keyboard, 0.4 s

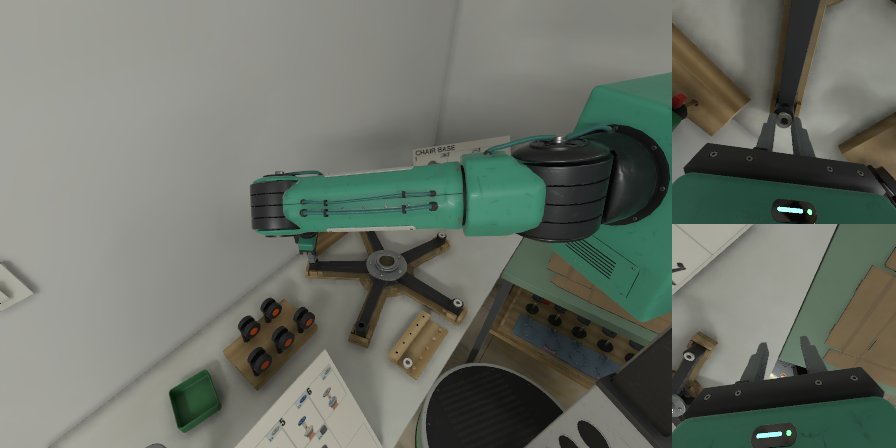R 597 685 834, 0 100 0, 99 -1 -17, 47. L -119 764 733, 1 100 8, -10 8 -99, 23. Base. Camera 852, -3 65 76, 100 5 0

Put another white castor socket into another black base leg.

L> d1 f7 w4 k4 x23
